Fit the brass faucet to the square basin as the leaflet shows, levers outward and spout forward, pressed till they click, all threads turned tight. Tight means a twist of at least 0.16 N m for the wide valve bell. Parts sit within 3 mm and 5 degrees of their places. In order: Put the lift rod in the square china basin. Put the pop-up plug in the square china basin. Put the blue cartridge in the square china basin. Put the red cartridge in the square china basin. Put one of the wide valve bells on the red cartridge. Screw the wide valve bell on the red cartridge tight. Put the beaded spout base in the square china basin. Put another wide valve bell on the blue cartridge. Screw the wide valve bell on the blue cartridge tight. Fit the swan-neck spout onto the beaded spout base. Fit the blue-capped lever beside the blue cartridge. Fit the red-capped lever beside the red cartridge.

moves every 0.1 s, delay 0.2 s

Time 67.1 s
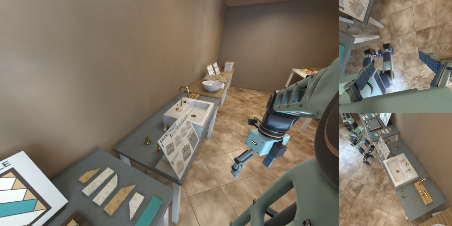C530 R579606322501600500596499527138e532506254

hold
B500499501
B501497503
B501494507
B502491510
B502487513
B503484516
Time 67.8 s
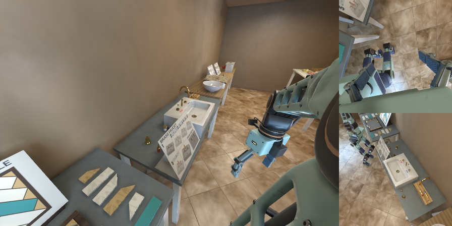C530 R579606322501600500596499527138e532506254

B504482519
B504480522
B505477525
B505474527
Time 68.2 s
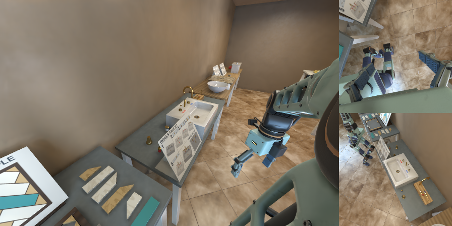C530 R579606322501600500596499527138e533506254

B506472530
B506470533
B507468535
B507466535
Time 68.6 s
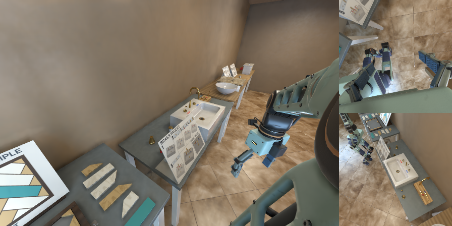C530 R579606322501600500596499527138e532506254

B508465537
B508464538
B508463541
B508462541
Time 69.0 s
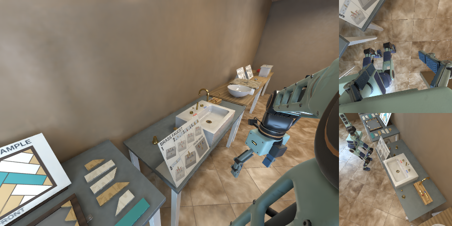C530 R579607322501600500596499527138e531506254

B509462541
B509461541
B508461541
B508461541
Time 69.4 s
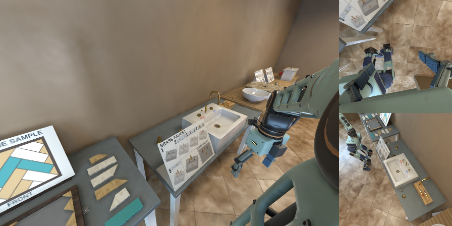C530 R579607322501600500596499527138e534506255

B508462541
B508464540
B508465538
B508465537
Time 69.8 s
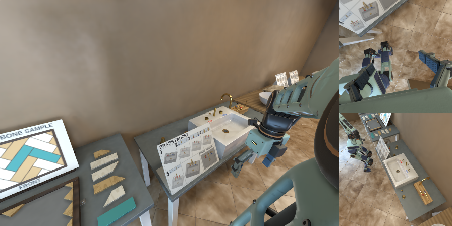C530 R579607322501600500596499527138e532506254

B508466536
B507468534
B506470533
B505472530
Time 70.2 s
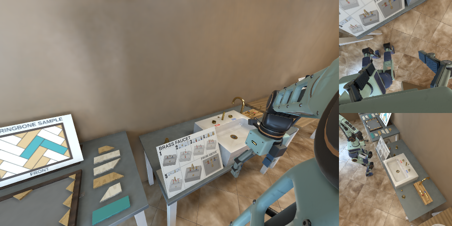C530 R579606322501600500596499527138e533506255

B505475527
B505477524
B505479522
B504481520
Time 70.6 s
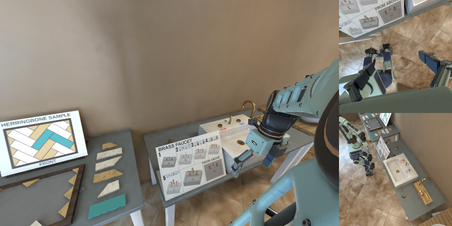C530 R579607322501600500596499527138e532506254

B503485516
B502488513
B501491510
B501494507
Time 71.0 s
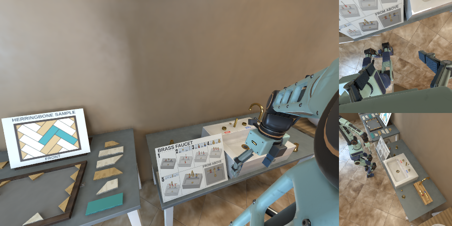C530 R579607322501600500596500527138e532506254

hold
B500499501
B500498500
B501496500
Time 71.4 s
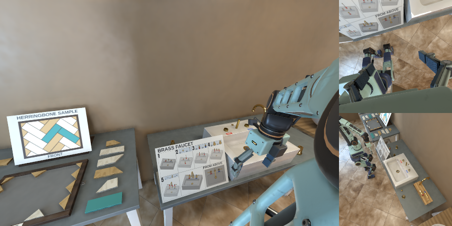C530 R579607322501600500596500527138e532506254

B501494500
B501493500
B501491500
B502489500
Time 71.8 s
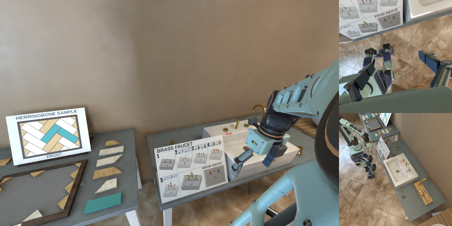C530 R579606322501600500596499527138e532506254

B502487500
B502486500
B503484500
B503482500
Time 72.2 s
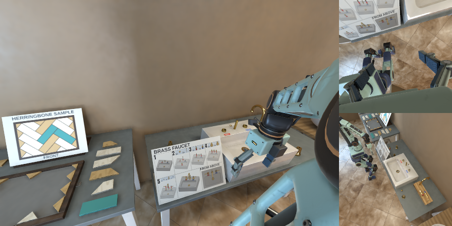C530 R579606322501600500596499527138e532506254

B503481500
B503479500
B503478499
B504476499
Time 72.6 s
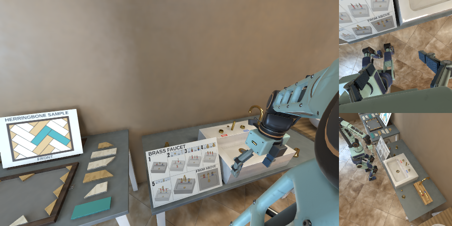C530 R579606322501600500596499527138e532506254

B504475500
B504473500
B504472500
B505471500
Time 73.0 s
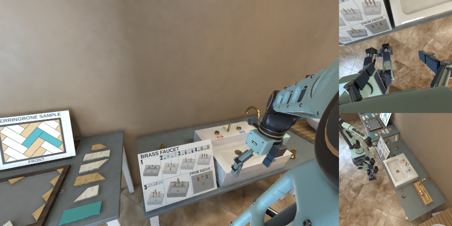C530 R579606322501600500596499527138e532506254

B505470500
B505468500
B505467500
B505466500
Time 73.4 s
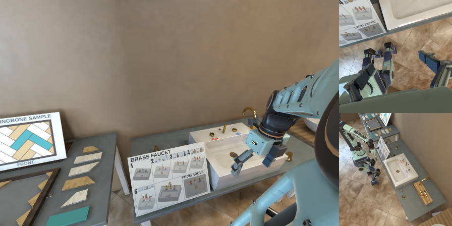C530 R579606322501600500596499527138e532506254

B505465500
B506464500
B506464500
B506463499
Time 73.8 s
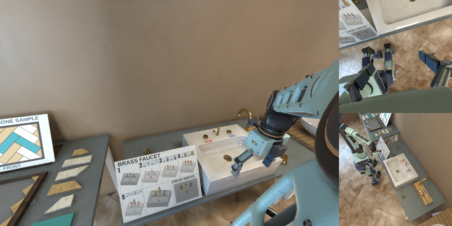C530 R579606322501600500596499527138e534506255

B506462499
B506461500
B506461500
B506461500
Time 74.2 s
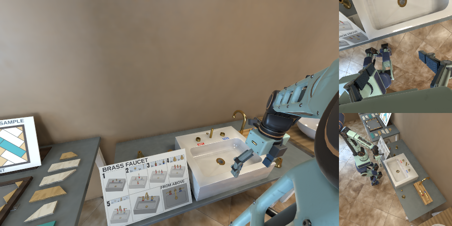C530 R579606322501600500596499527138e532506254

B506461500
B506460500
B506459500
B506459500
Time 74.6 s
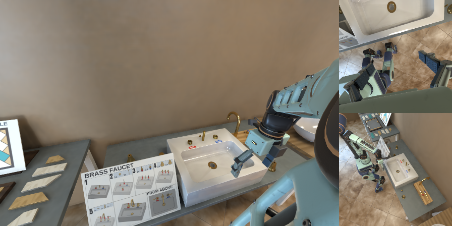C530 R579606322501600500596499527138e532506254

B506460500
B506460500
B507460499
B507460499
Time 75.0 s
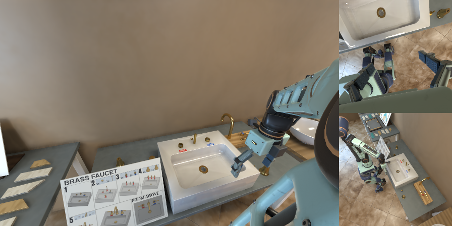C530 R579606322501600500596499527138e532506254

B506460500
B506460500
B506461500
B506462500
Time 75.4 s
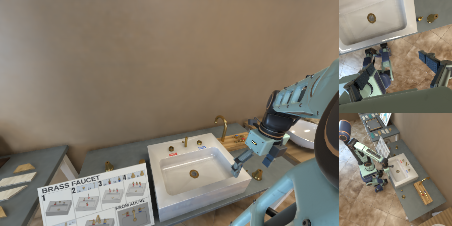C530 R579606322501600500596499527138e534506255

B506463500
B506463500
B505464500
B505465500
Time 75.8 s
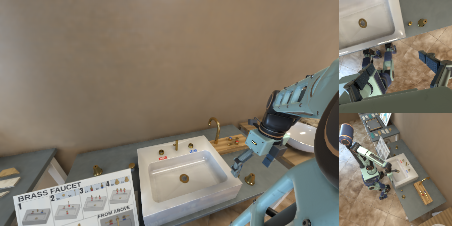C530 R579606322501600500596499527138e532506254

B505466500
B505466500
B505467499
B505469499
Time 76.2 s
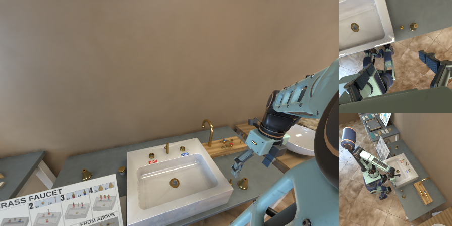C530 R579606322501600500596499527138e534506255

B505470500
B505471500
B504472500
B504473500
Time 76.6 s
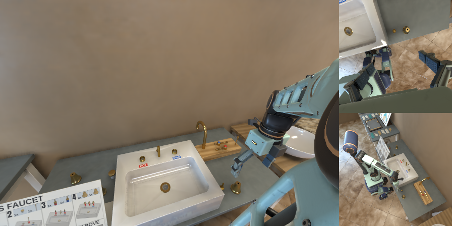C530 R579607322501600500596499527138e533506254

B504475500
B504476500
B503478500
B503479500
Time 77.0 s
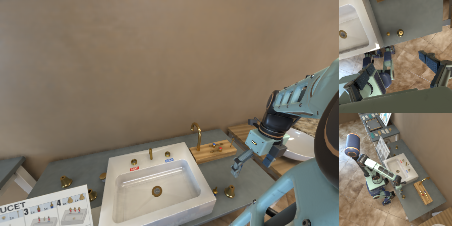C530 R579606322501600500596499527138e532506254

B503481500
B503482500
B503485500
B502486500
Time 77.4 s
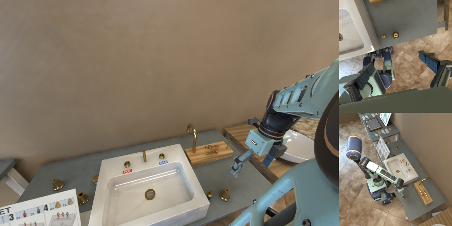C530 R579607322501600500596499527138e533506254

B502488500
B502490500
B501491500
B501493500
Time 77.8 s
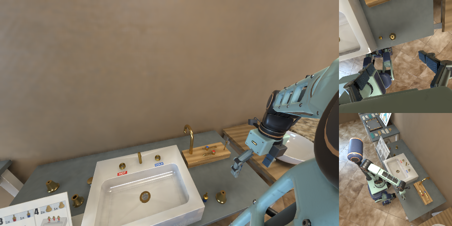C530 R579607322501600500596499527138e532506254

B501495500
B501497500
hold
hold
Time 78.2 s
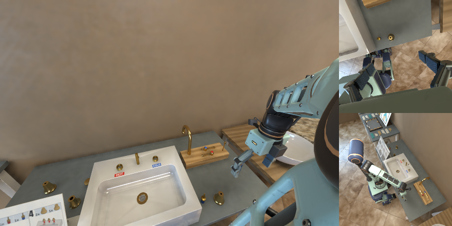C530 R579606322501600500596500527138e532506254

R502504509500500500460
R505508520500501500460
R509514535500502500460
R511518545500503500460
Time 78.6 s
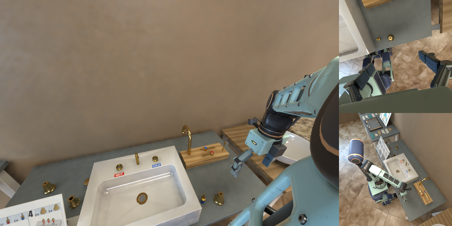C530 R579607324500600500596500527138e532506257

R512521551500504500460
R513522553501505500460
R514522553501505500460
R514522554501505500460
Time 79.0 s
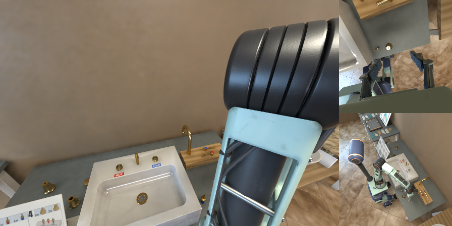C530 R584614342500600499597500522091e528509284

R514522556501505499500
R514522554502506499500
R514522554502506500500
R514522555502505500500
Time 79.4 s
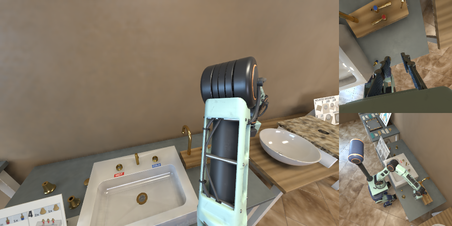C530 R590624365500600498599500515036e531521311

R514522555501505500500
R514522554501505500500
R514524553502504499500
R512523547502503499500
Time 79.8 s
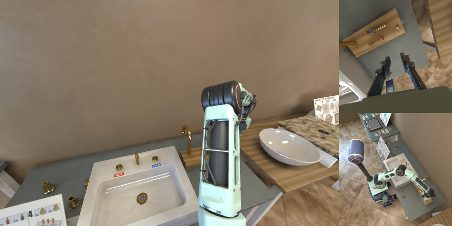C530 R596634389499600498600501507036e538538329

R509520533502502500500
R506517520
R503508509502501500500
R501501503
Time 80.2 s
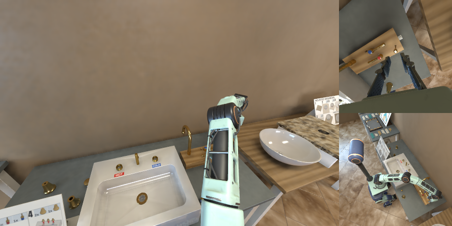C530 R601645408500600498600500503036e549560340

hold
hold
hold
R500500500
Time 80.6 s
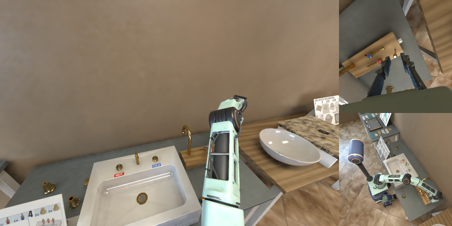C530 R602647411500600500600500502036e551563341

R500506500
R499515499500500499500
R498520499
R499519499
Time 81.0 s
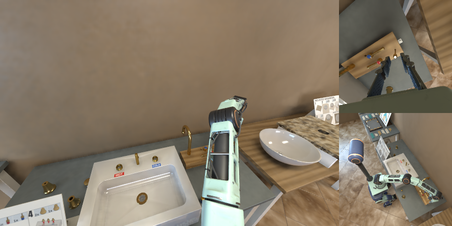C530 R602648411500600500600500502036e551563341

R501514499
R501507500
R500502500
hold
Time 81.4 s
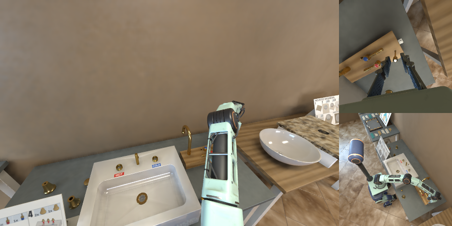C530 R602656411500600500600500502036e550565342

R500500500500500500464
hold
hold
hold
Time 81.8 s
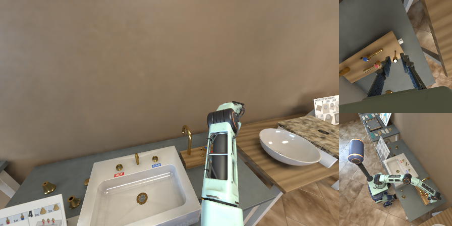C530 R602656411500600500600500502030e550565342

hold
hold
hold
hold
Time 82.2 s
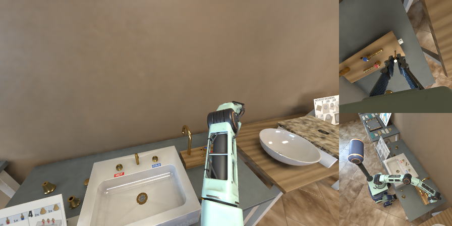C530 R602656411500600500600500502013e550565342

R500490500
R500480500
R500473500e497493498
R500470500
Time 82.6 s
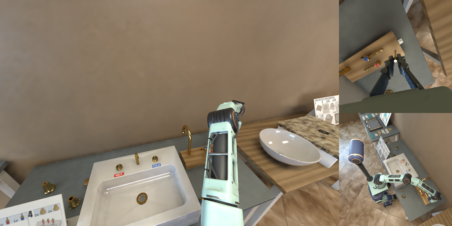C530 R602653411500600500600500502013e550564342

R499468500
R497466499499499500500
R484468493499498500500
R469471486499497500500
